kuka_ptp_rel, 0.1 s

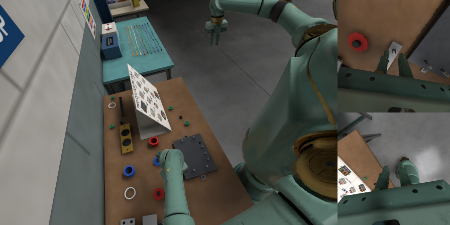R joints 90 72 -83 80 128 -117 106, 442 -523 321, 0 0 -100, -87 -50 0, 23. L joints 50 48 -83 103 83 -88 52, 371 234 51, 0 0 -100, -54 -84 0, 24. Torso joints 485. Base. Camera 227 429 806, 35 -55 -76, -89 -44 -10

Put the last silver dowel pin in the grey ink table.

L: PTP_REL {A1 -0.53, A2 -0.27, A3 -0.09, A4 -0.55, A5 -0.72, A6 0.65, A7 -0.32}
L: GRIP(23.6)
